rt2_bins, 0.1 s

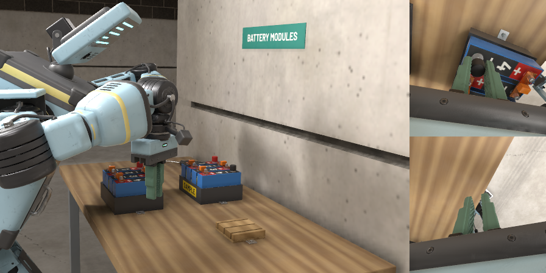R 368 -386 198, -1 0 -100, -57 -82 0, 13. L 377 93 134, 0 1 -100, -91 -42 0, 20. Base. Camera 341 -1370 495, 13 98 -17, 99 -13 3

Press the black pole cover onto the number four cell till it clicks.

0 128 128 128 128 128 128 225 128 128 128 128 128 128 255 128 128 128
